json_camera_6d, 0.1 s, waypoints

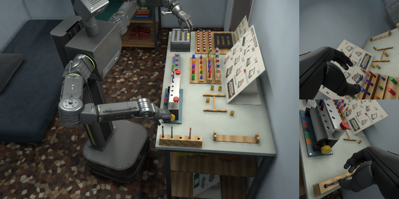R 63 108 1306, 7 68 73, 85 -43 32, 23, tips 13 22 105, 20 57 105, 5 57 106, -9 34 55, -18 33 50. L 218 -409 1604, 30 82 50, -61 -24 76, 41, tips 12 -13 104, 20 -66 105, 5 -66 105, -8 -34 55, -18 -33 50. Base. Camera 1190, -7 -69 -72
{"right": {"position": [0.063, 0.108, 1.306], "rotation": [-0.528, -0.594, 0.606, 0.846, -0.429, 0.317], "gripper": 0.023, "thumb": [0.013, 0.022, 0.105], "index": [0.020, 0.057, 0.105], "middle": [0.005, 0.057, 0.106], "ring": [-0.009, 0.034, 0.055], "little": [-0.018, 0.033, 0.050]}, "left": {"position": [0.218, -0.409, 1.604], "rotation": [-0.735, 0.527, -0.427, -0.610, -0.237, 0.756], "gripper": 0.041, "thumb": [0.012, -0.013, 0.104], "index": [0.020, -0.066, 0.105], "middle": [0.005, -0.066, 0.105], "ring": [-0.008, -0.034, 0.055], "little": [-0.018, -0.033, 0.050]}, "base": [0.000, 0.000, 0.000]}

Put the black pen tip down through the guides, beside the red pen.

{"right": {"position": [0.062, 0.119, 1.307], "rotation": [-0.547, -0.579, 0.605, 0.834, -0.436, 0.337], "gripper": 0.023, "thumb": [0.013, 0.022, 0.105], "index": [0.020, 0.058, 0.106], "middle": [0.005, 0.057, 0.106], "ring": [-0.009, 0.034, 0.054], "little": [-0.018, 0.033, 0.049]}, "left": {"position": [0.218, -0.410, 1.605], "rotation": [-0.742, 0.525, -0.417, -0.603, -0.248, 0.759], "gripper": 0.041, "thumb": [0.012, -0.012, 0.105], "index": [0.021, -0.067, 0.105], "middle": [0.005, -0.066, 0.105], "ring": [-0.008, -0.034, 0.055], "little": [-0.018, -0.033, 0.050]}, "base": [0.000, 0.000, 0.000]}
